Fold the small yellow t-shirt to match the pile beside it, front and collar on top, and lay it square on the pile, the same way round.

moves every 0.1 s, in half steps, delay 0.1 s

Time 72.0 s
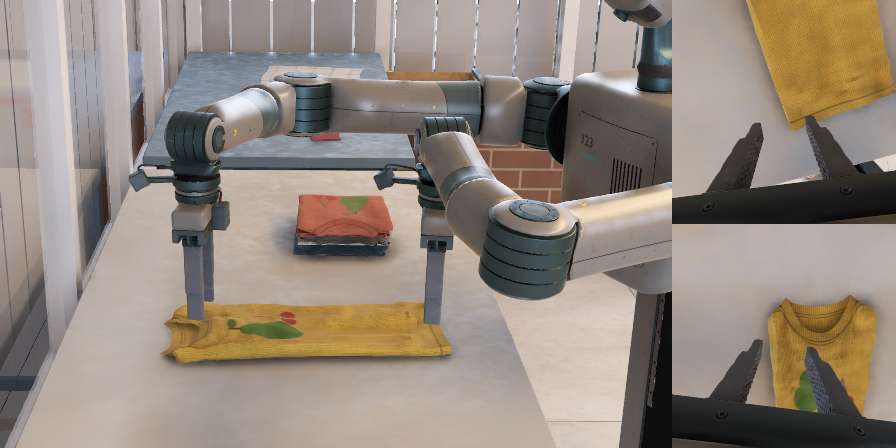C520 R454680639501600499516500599056e489619717 L539680637499600500516500599056e560621555

R537494558500542496500 L461494497500542504500
R539494557500544496500 L457494497500544504500
R541496557500546496500 L454496498500546504500
R543496558499548497500 L452496499503546504500
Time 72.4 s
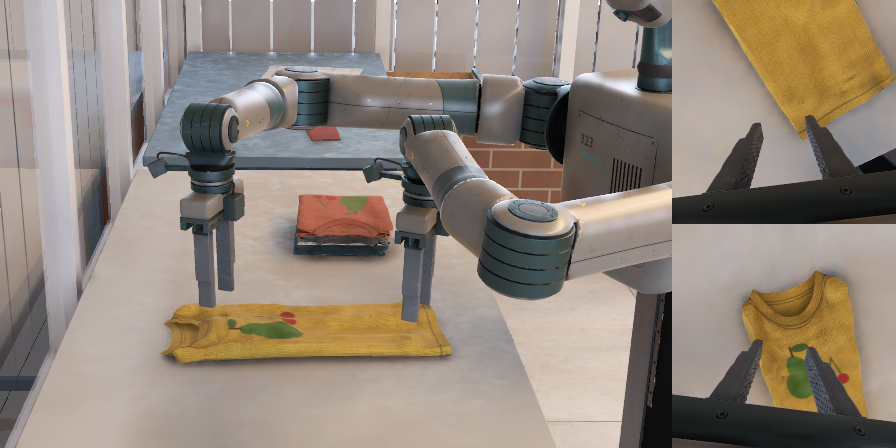C520 R459679647503600499537500593056e489619726 L533680637497600501537500593056e560621555

R545498559499548497500 L451498501503548504500
R547498558497548496500 L449500500503548504500
R551500556498550495500 L447502499503550504500
R552502554498550495500 L445504500503550504500
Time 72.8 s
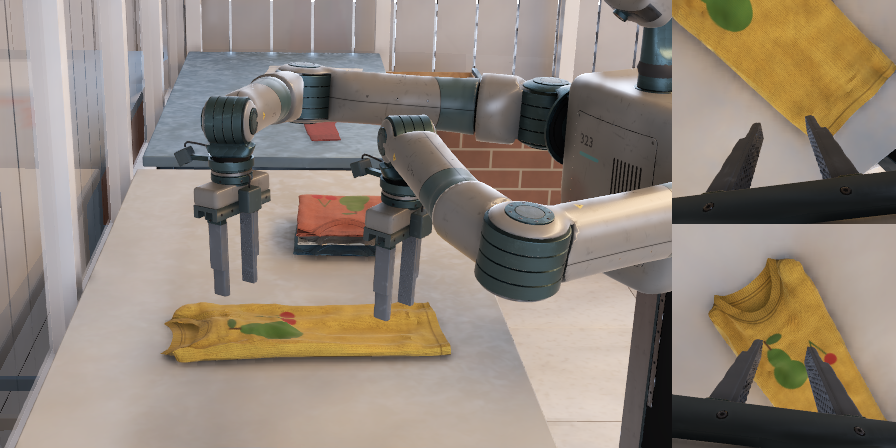C520 R466679657503600497560501580056e490620738 L525680637497600503560499580056e559622556

R554506550497550496500 L445506500503550504500
R553508547499548497500 L445506500502548505500
R552508545499548497500 L445508500502548505500
R552508540497546496500 L445508503503546504500e489504519
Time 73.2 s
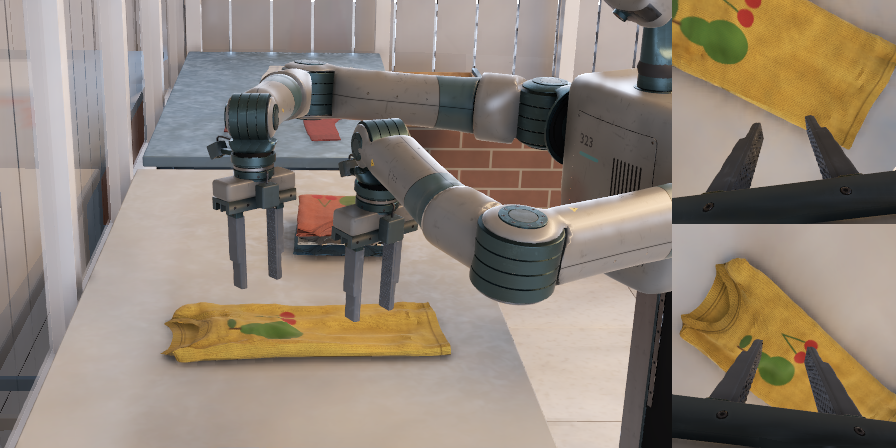C520 R474681665503600494580501560056e492621750 L515681637496600506580499560056e558624558

R551510538497544496500 L445510503503544504500
R551510533496542498500 L447512504501544503500
R550512531498542499500 L451512501501542503500
R548510525498540499500 L453512502502540501500
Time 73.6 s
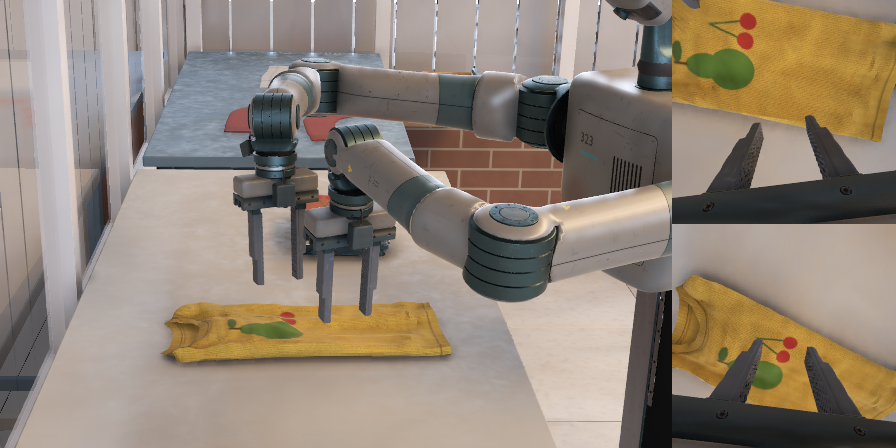C520 R482683671503600492592501538056e495622759 L506683637497600508592500538056e556624561

R543510521498536499500 L456510503504536502500
R541510517496532498500 L459510502504532502500
R536508513498530499500 L463510502503528504500
R533508509498526499500e506498516 L468508502501526503500
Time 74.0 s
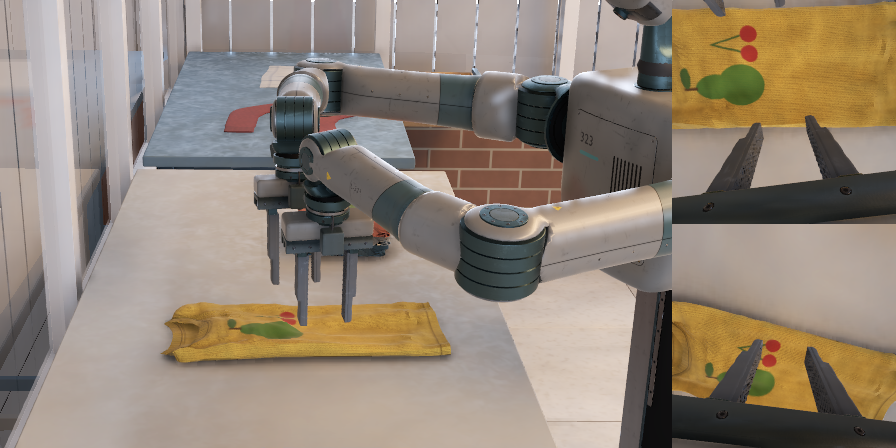C520 R489685675501599490599501517056e498624766 L498685638499599510599499517056e553627566

R524504505499518497500e503498508
hold
hold
L501498498
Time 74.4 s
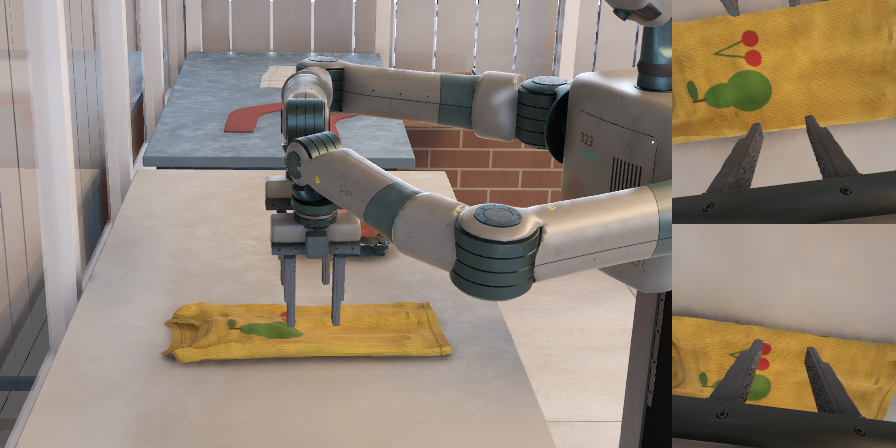C520 R492686676501599490600500509056e498623767 L495686638499599510600500510056e552627568

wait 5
R502498496
hold
hold
R503498499
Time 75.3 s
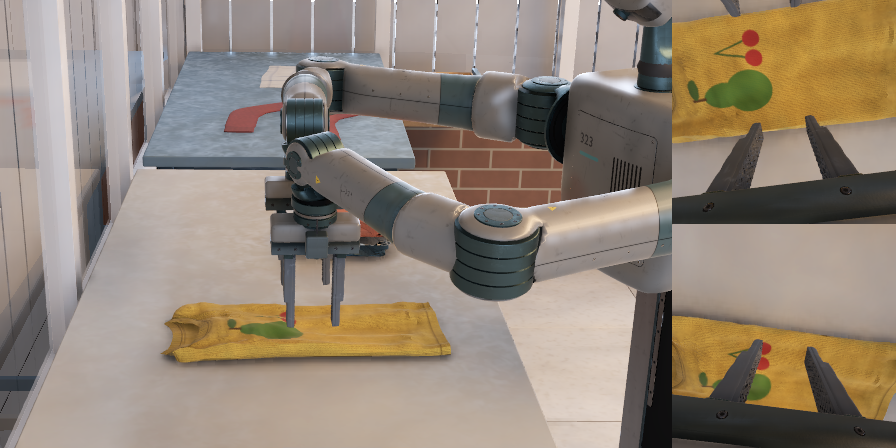C520 R492686675501599490600500509056e498623767 L495686638499599510600500510056e552627568

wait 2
R503518499 L502518501
R503538499 L503538504
R504552497 L503550504
R504550497 L503550504
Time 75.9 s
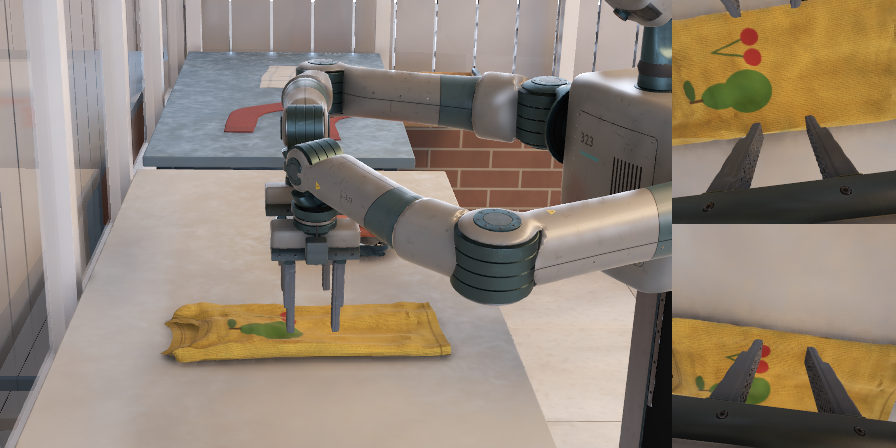C520 R492689675501599490600499509056e498625767 L495689638499599510600500510056e552629568

R504542497 L503542504
R505534498 L504534502
R504526500 L504526502
R503518499 L504518502
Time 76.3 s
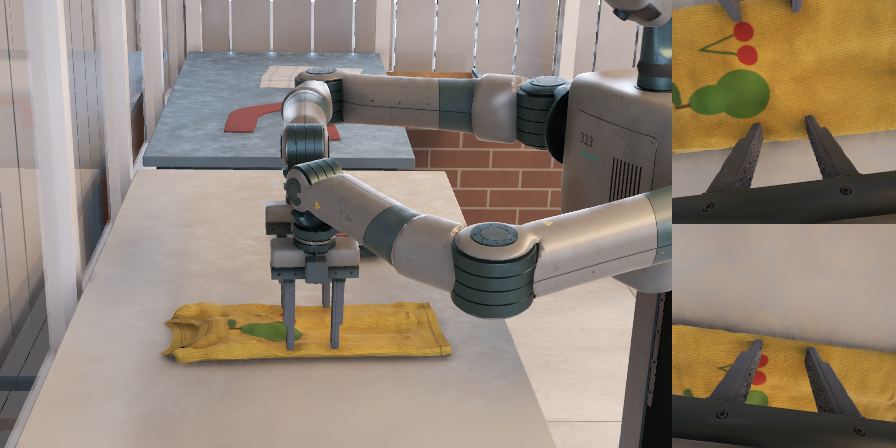C520 R492697675502599490600499509056e498629767 L495697639499599510600500510056e553634568

R503512499 L502512501
R503508499
L503504499
hold
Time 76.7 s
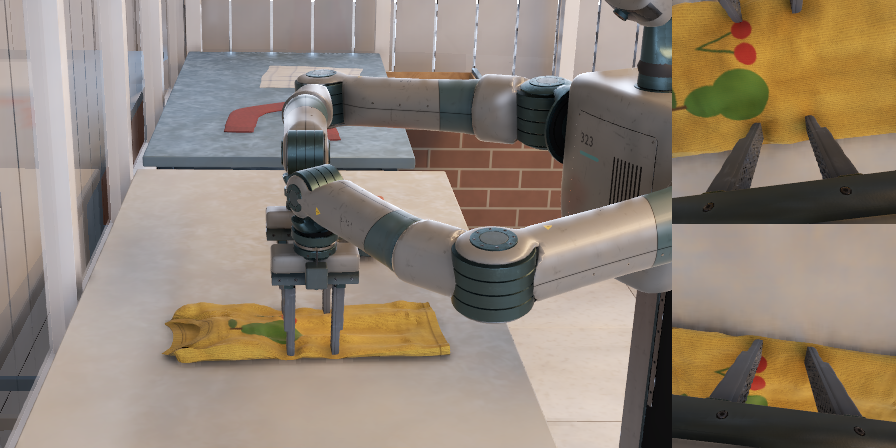C520 R492699675501599489600500509056e498630766 L495698639499599510600500510056e553635569

hold
R503502499500500500490 L503502499500502500490
R503502499500500500490 L503502499500502500490
R503502499500500500496 L503502499500500500496
hold
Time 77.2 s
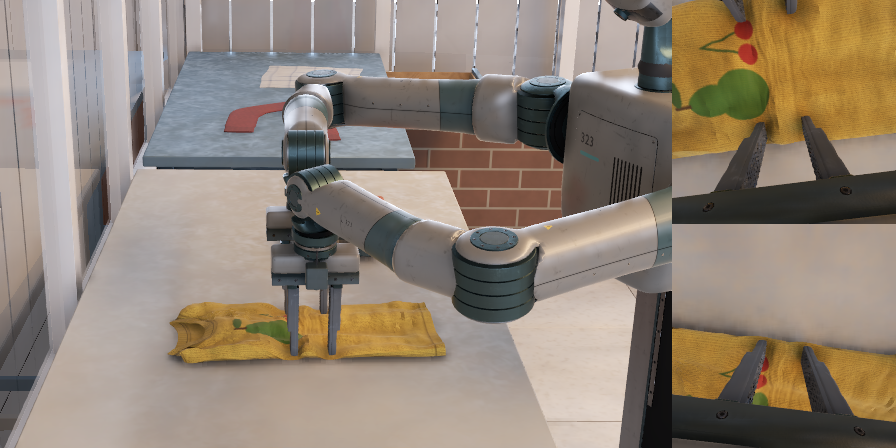C520 R492699675501599489600500509048e498630767 L495698639499599510600500509048e553635569

hold
R502502501500500500494 L503502499500500500494
hold
hold
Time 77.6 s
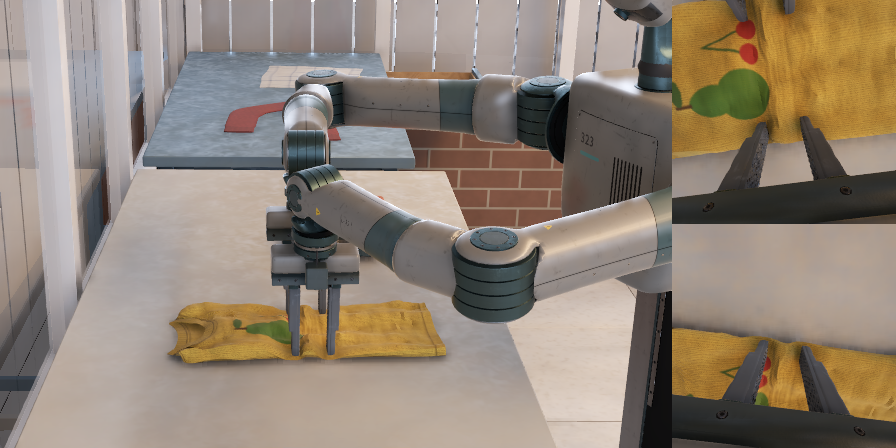C520 R492699675501599489600500509042e498630767 L495698639499599510600500509042e553635569

hold
R503502499502500501493 L502502501502500501493
hold
hold
R503502499500500500500 L503502499500500500500
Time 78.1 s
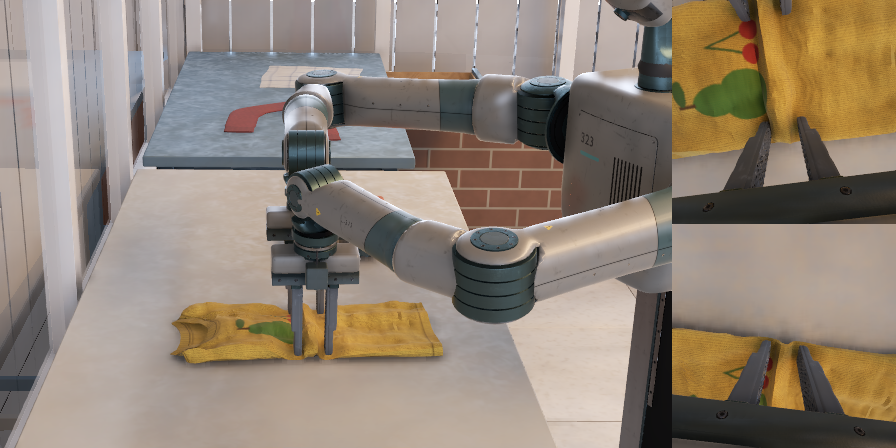C520 R492699675501599490600500509035e498630766 L495698639499599510600500509035e553635569

hold
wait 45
R503502499500500500490 L501502498500500500490
R503502499500500500490 L501502498500500500490
hold
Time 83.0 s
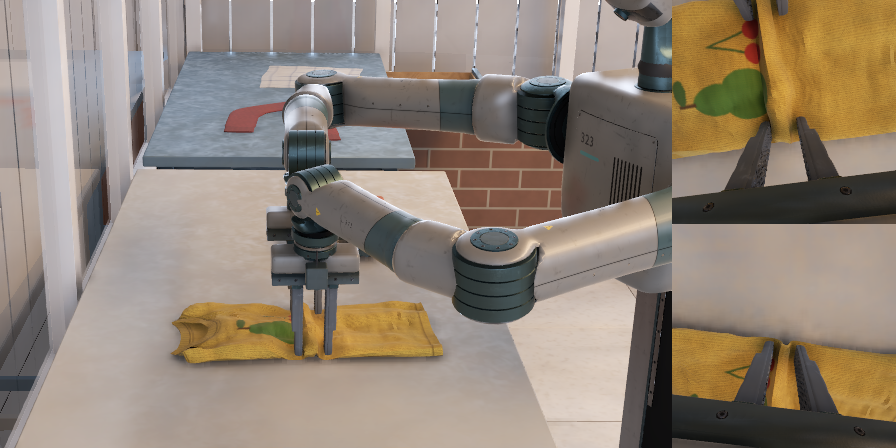C520 R492699675501599490600500509026e498630766 L495698639499599510600500509026e553635569

hold
R503502499500500500495 L503502499500500500495
hold
R502502501500500500494
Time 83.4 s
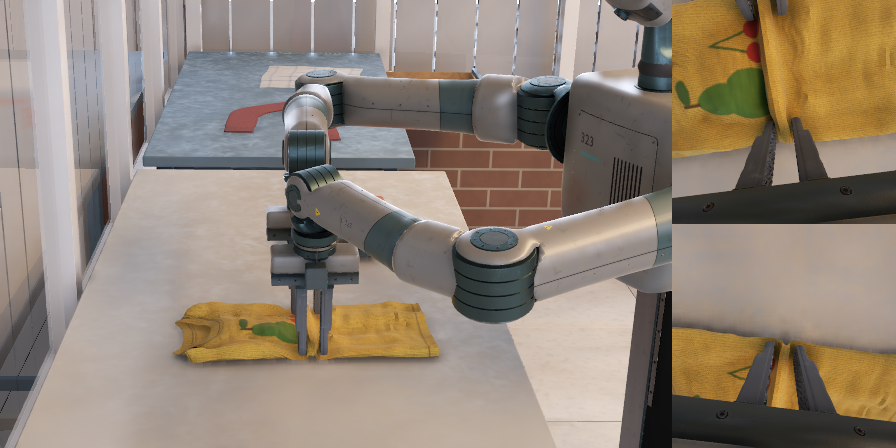C520 R492699675501599490600500509021e498630766 L495698639499599510600500509021e553635569

hold
R502502501500500500494 L502502501500500500490
L502502501500500500490
R503502499500500500497
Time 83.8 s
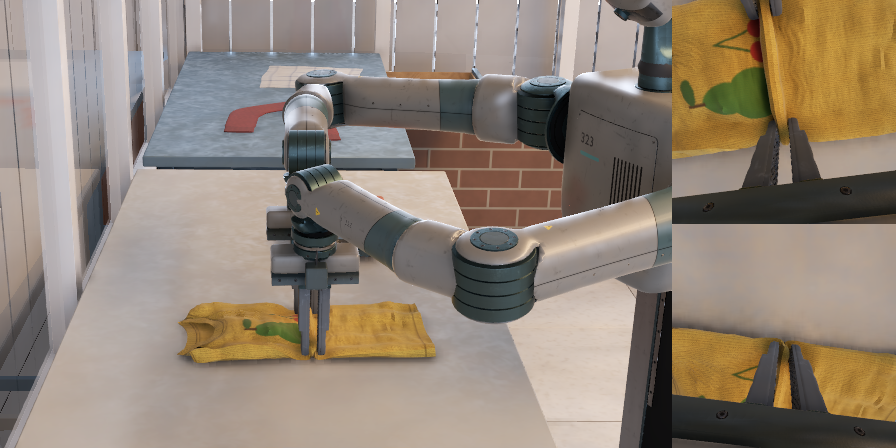C520 R492698675501599489600500509015e498630767 L495698639499599510600500509013e553635569

hold
R503502499500500500487 L503504499500500500487
hold
hold
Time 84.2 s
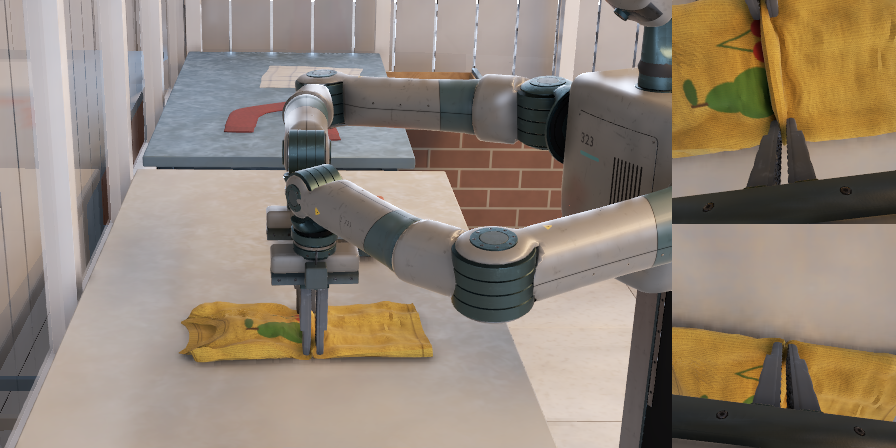C520 R492698675501599489600500509007e498630767 L495698639499599510600500509008e553635569

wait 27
R500492500 L498494499
R496482500 L496482498e499486502
R492470498 L492472498e495476506
R490462497 L490462497e495472506
R490458497 L490458497
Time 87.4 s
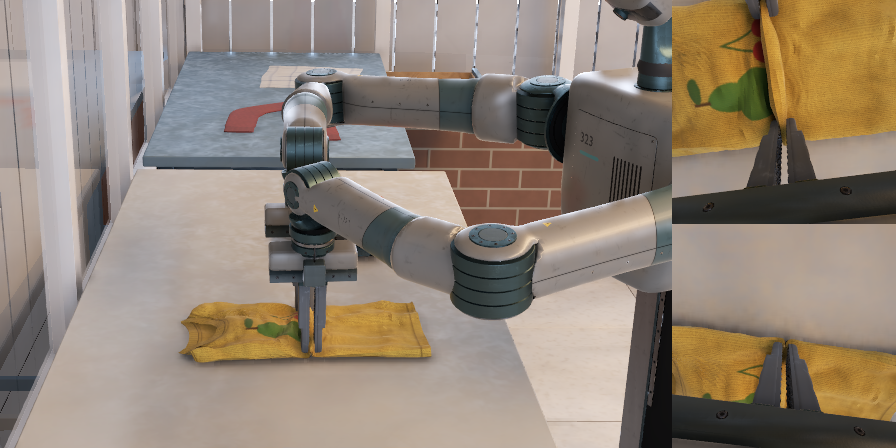C520 R491697675501599489600500509007e498629767 L495697639499599510600500509007e552633569

R489454499 L490454497
R487450498 L488452497
R487448498 L487448498
R486446498e495470491 L486446498e494482513
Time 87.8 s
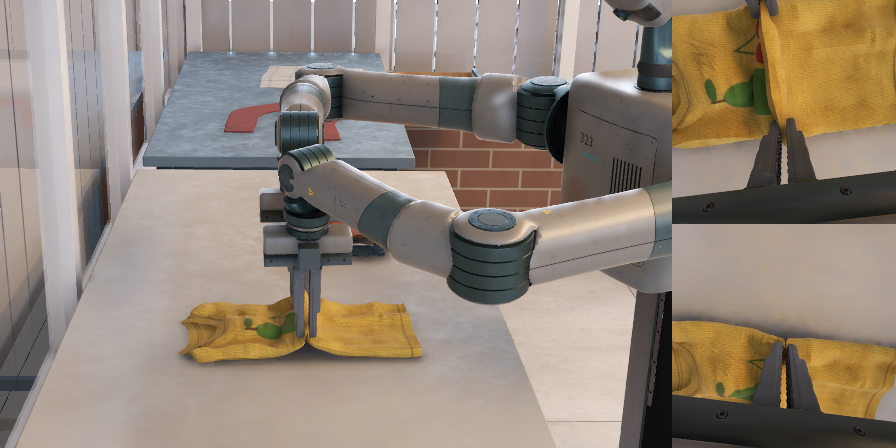C520 R489689675501599489600500509007e498625766 L492689639499599510600500509007e551628571

R486444498 L486444498e494468513
R487442498 L487442498
R487438498 L487438498
R488438497 L489438499
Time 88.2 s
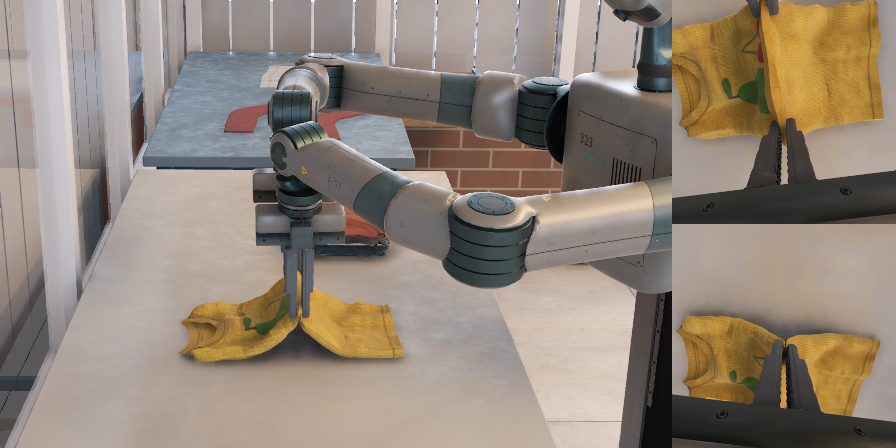C520 R486681675501599489600500509007e498621765 L490681638499599510600500509007e551624572

R490438497 L488436497
R490436497 L490438497
R490436497 L490436497
R492436498 L494438499
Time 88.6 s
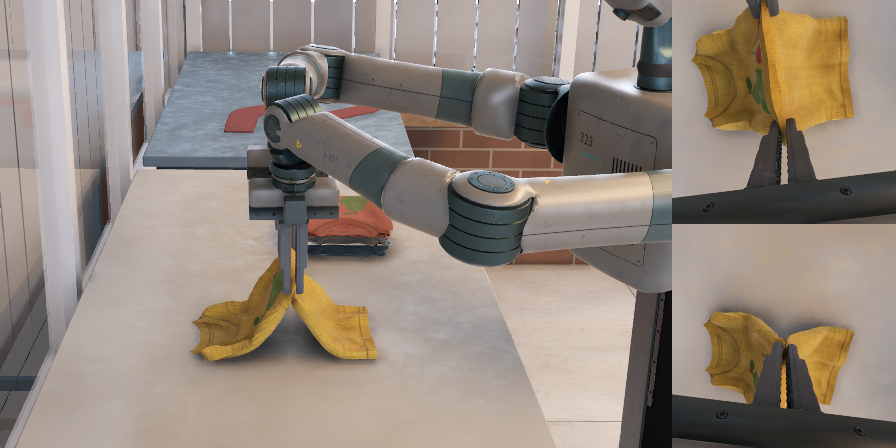C520 R484671674501599489600500509007e497617764 L487671638499599510600500509007e550618574

R494436499 L494436499
R496436500 L496438498
R498438499 L497438496
R500440500 L501438498
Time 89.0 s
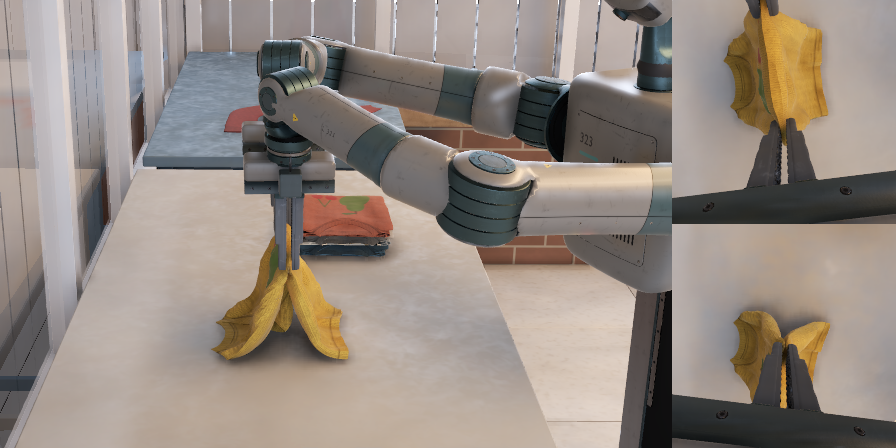C520 R483661674501599489600500509007e497612763 L486662638500599510600500509007e549612576

R501440498 L501440498
R501442498 L503442499e503464512
R503444499 L503444499e502464514
R503448499 L503448499e502466514
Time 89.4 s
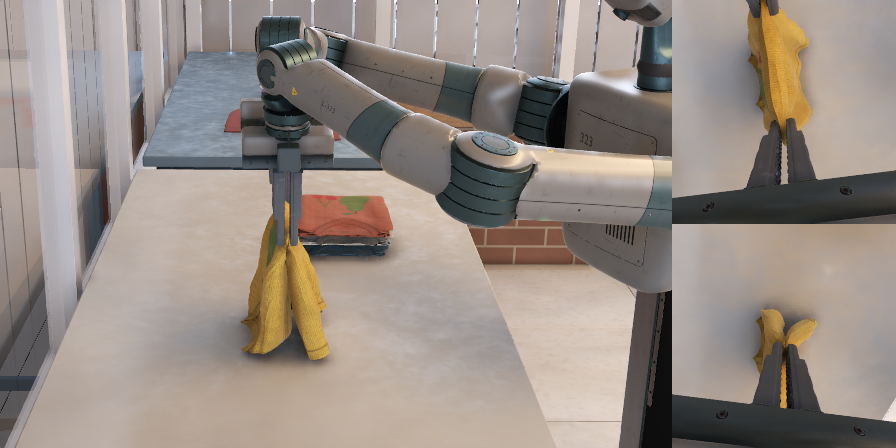C520 R482651674501599489600500509007e497607761 L485651638499599510600500509007e550605579

R503450499 L504450500
R503454499 L503454499
R503458499 L503458499
R504460500 L503462499
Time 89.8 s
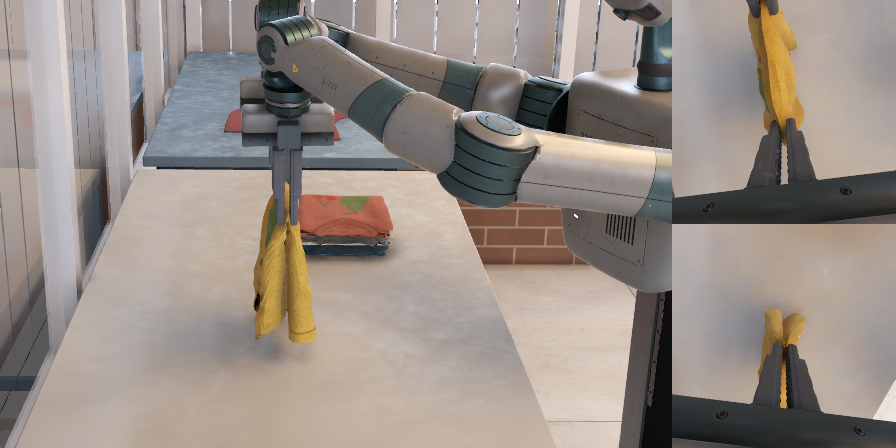C520 R482644674501599489600500509007e497604760 L485644638499599510600500509007e550601580

R504466500 L503466499
R503476499 L504476500
hold
hold
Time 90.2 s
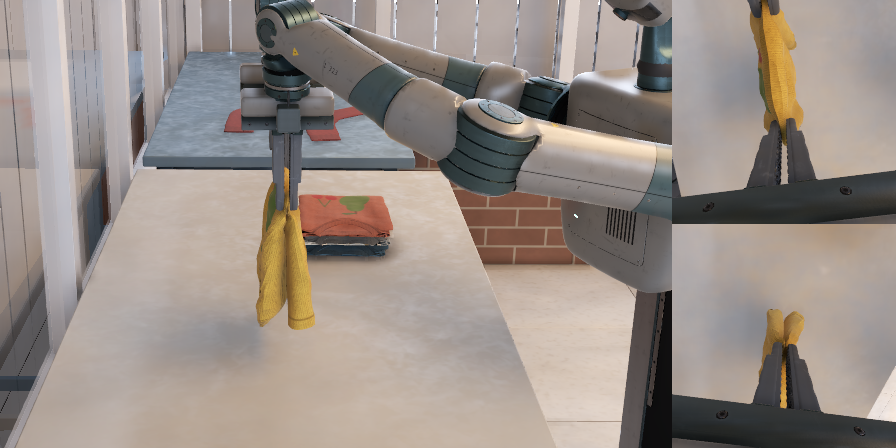C520 R482639674501599489600500509007e497602759 L485639638499599510600500509007e550598581

hold
hold
hold
hold
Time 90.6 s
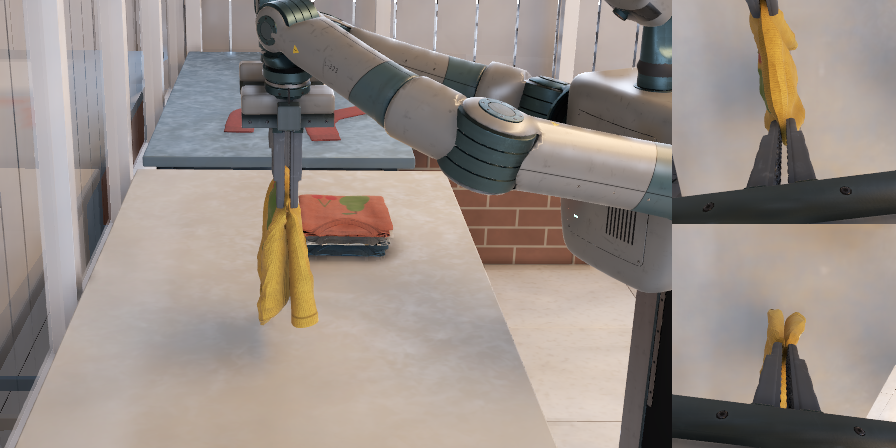C520 R482638674501599489600500509007e497602759 L485638638499599510600500509007e550597582

L504498497
hold
hold
L505498498
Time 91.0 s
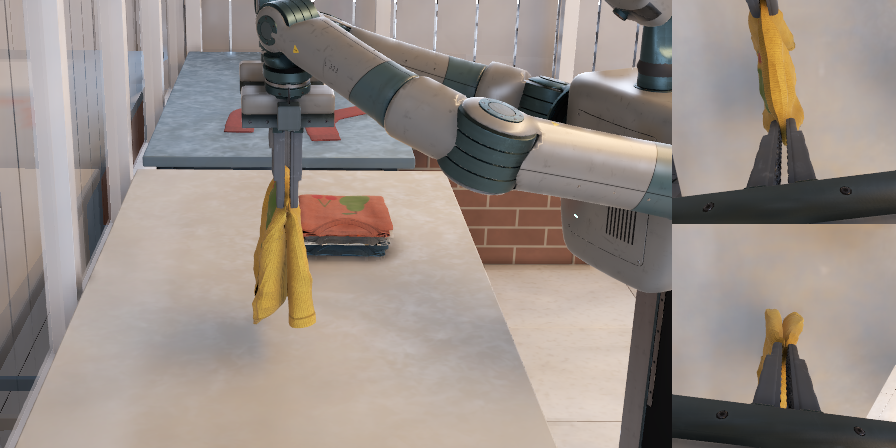C520 R482638674501599489600500509007e497602759 L485638638499599510600500509007e550597582

hold
hold
hold
hold
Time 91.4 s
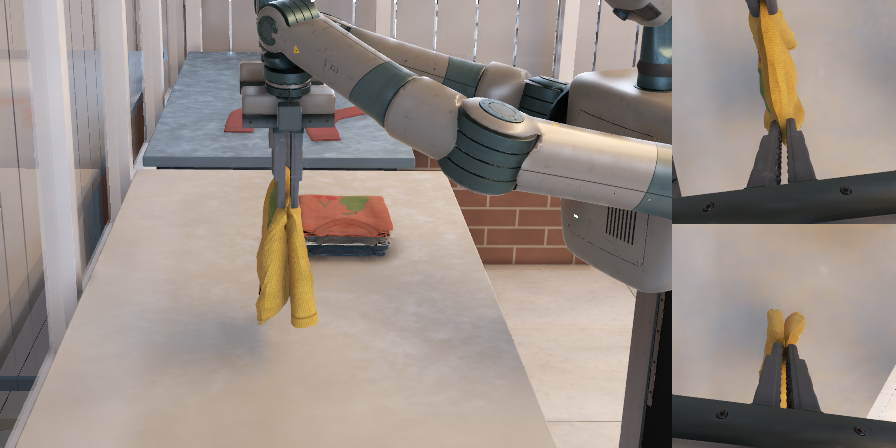C520 R482638674501599489600500509007e497602759 L486638638499599510600500509007e550598581

hold
hold
hold
hold
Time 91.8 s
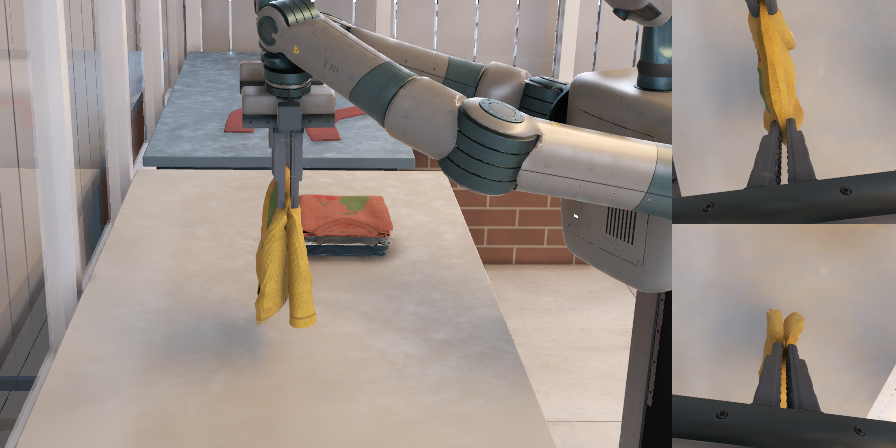C520 R482638674501599489600500509007e497602759 L486638638499599510600500509007e550598581

hold
hold
R502498492500494500500 L508498493500494500500
R501498485500488500500 L515498487500488500500
R500498478502484501500 L520498481502484501500e512496470
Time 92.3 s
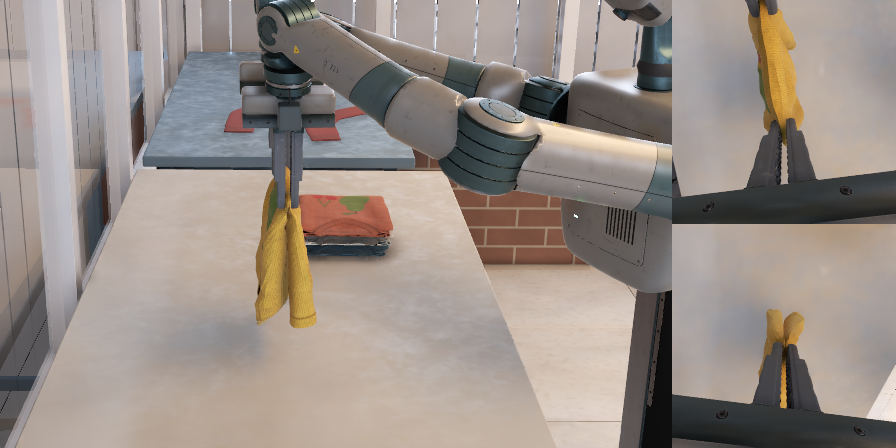C520 R482638674501599489600500510007e497602759 L486638638499599510600500510007e550598581

R498498472502482501500 L523498475502482501500e517488464
R497498470500478500500e491494469 L526498475500478500500e522478464
R498498468500476500500e494484471 L526498473500476500500
R497498465499474502500e497476470 L529498472500474500500
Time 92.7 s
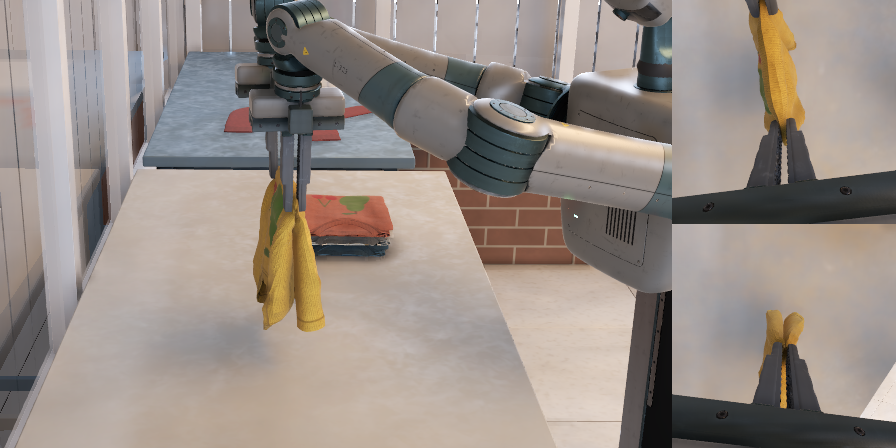C520 R481638670502599490598500519007e496601754 L489639634498599510598500520007e553596575

R497498461499472502500e495480464 L530498470500472500500
R497498456499470502500 L533498469501470498500
R496498454500468500500 L533498469501470498500
R496498454500468500500 L533498469501468498500
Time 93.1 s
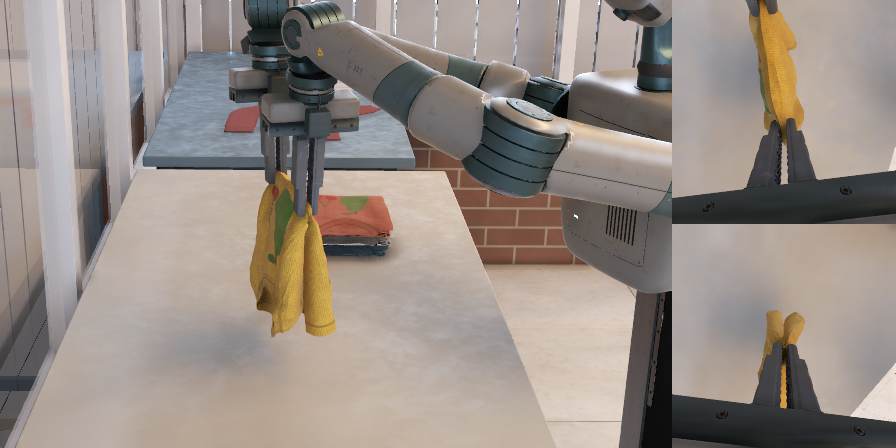C520 R480639664504599490594500534007e495598749 L493639630496599510594500534007e557594568

R495498451500466500500 L534500470500466500500
R496498449499466502500 L534500470500466500500
R497498445499464502500 L534500470500464500500
R498500444499464502500 L535498468500464500500
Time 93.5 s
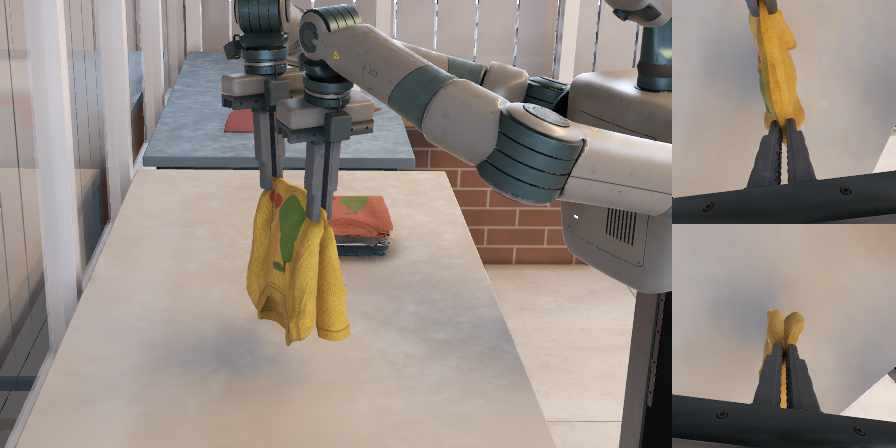C520 R479639655506599491585500553006e493598739 L498639625494599509585500553007e561594560

R497500441499464502500e495490437 L534498470500464500500
R498500439499464502500e499478437 L534498470500464500500
R498498439499462502500e501476434 L534498472501462498500
R501498438500462500500 L534498472501462498500
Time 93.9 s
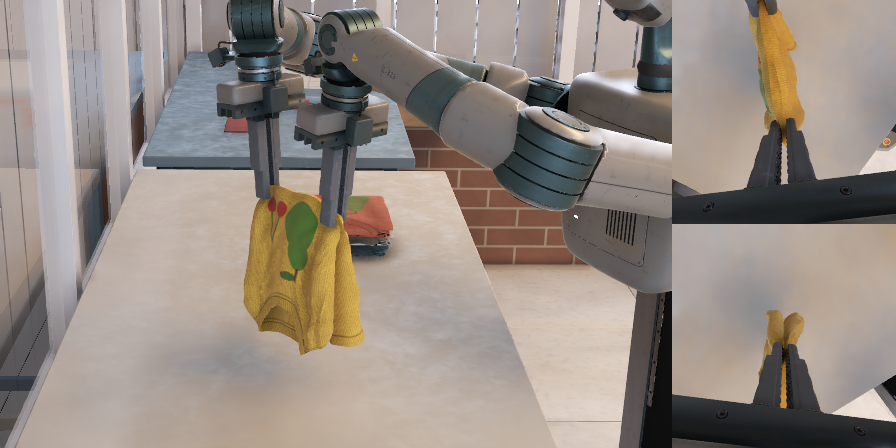C520 R478639647507599492574500567006e493597732 L503639620493599508574500567007e565593556

R502498436500462500500 L531498473500462500500
R502498436500462500500 L530500474500462500500e524492474
R502500436499464502500 L528500474500462500500e526490473
R503500437499464502500 L529500476501462498500
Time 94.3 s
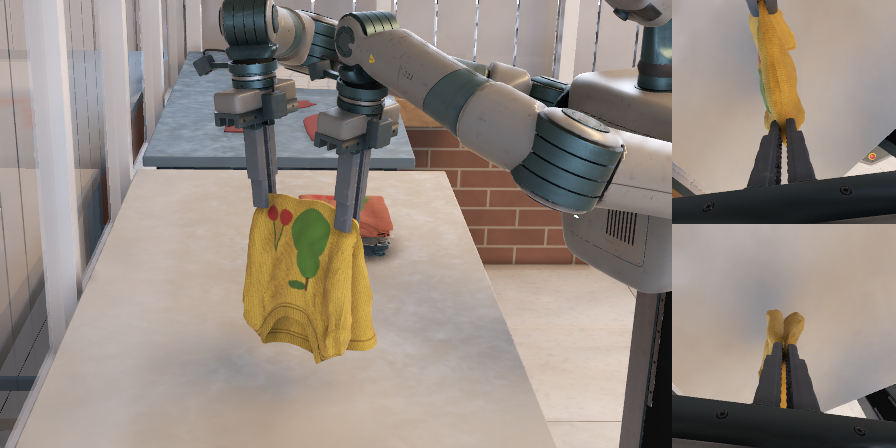C520 R478639637509599494558500581006e493595721 L507639616491599506559500581007e569592551

R505500438499464502500 L527498475500464500500
R505498438499464502500 L525498476500464500500
R507498439499464502500e512490424 L524498478500466500500
R507498439499466502500e518480426 L523498480500466500500
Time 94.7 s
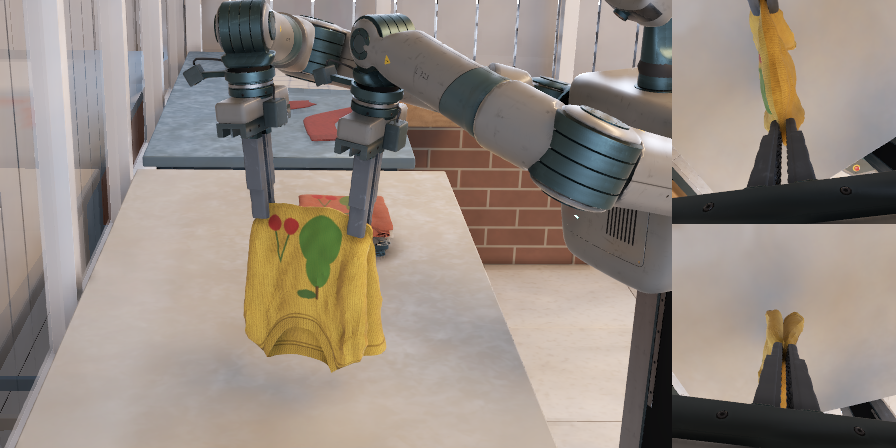C520 R478639627510599496541500591006e493595709 L511639612490599504541500591007e573590547

R508498442499468502500e519482429 L521500484500468500500
R509498444500470500500e519490427 L519500484500468500500
R508498446500470500500 L517500484500470500500
R508500451499472502500 L515498483500470500500
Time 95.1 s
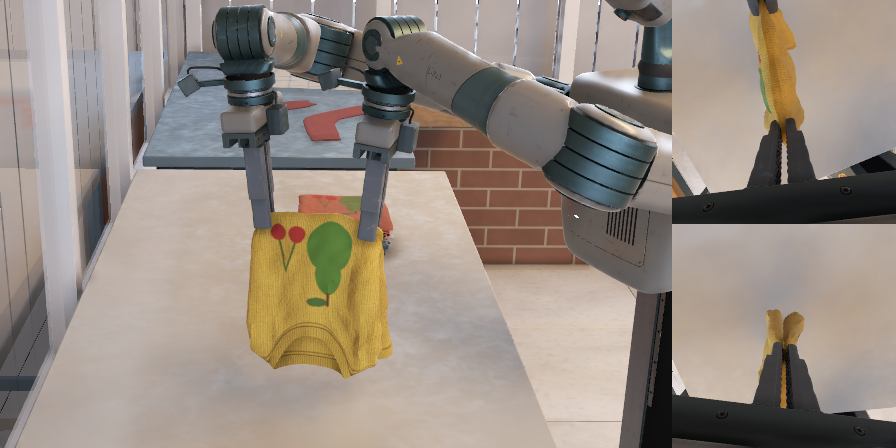C520 R479639617510599497524500597006e496592698 L515639609490599503524500597007e576589544

R509500453499472502500 L514498485500472500500
R510500456499474502500 L512498488500474500500
R511498459500476500500 L511498490500476500500
R509498462500478500500 L510498489500478500500
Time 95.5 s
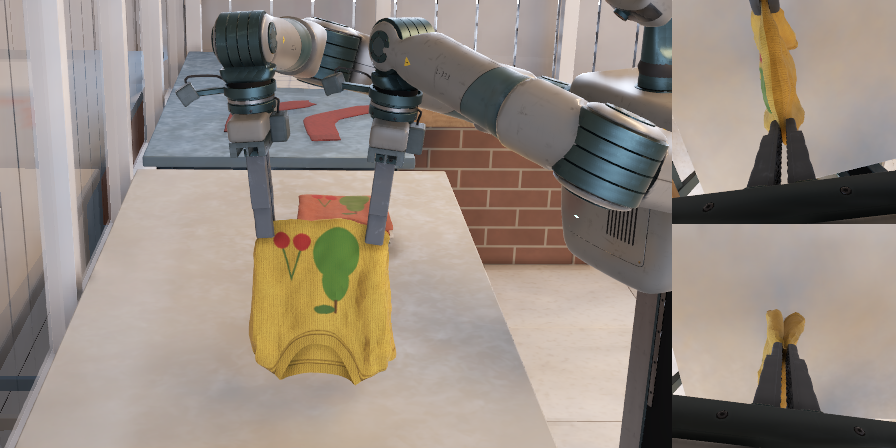C520 R480639609510599499508500600006e499592689 L516640606489599501508500600007e578588542

R508498469500482500500 L509498491500482500500
R506498478499488502500 L507498495500488500500
hold
hold
